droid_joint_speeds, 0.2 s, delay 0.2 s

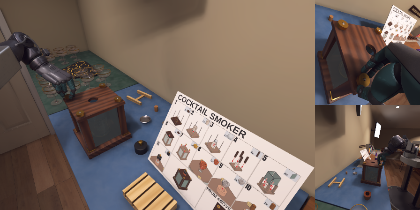R joints -43 96 243 -37 -105 99, 642 395 1082, 0 0 -100, 44 -90 0, 24, tips 15 26 122, 24 65 123, 6 65 122, -7 29 65, -16 31 56. Torso joints 706. Base. Camera 366 -294 1457, 65 52 -56, 61 -79 -2

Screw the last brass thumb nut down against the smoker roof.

[0.19, 0.04, -0.194, 0.56, 1.22, -1.92, 0.66, 0.000, -0.022, 0.003, 0.000, 0.012, 0.000, 0.000, 0.016, 0.000, -0.002, 0.005, -0.003, 0.000, 0.000, 0.000, 0.000, 0.000, 0.000, 0.00]
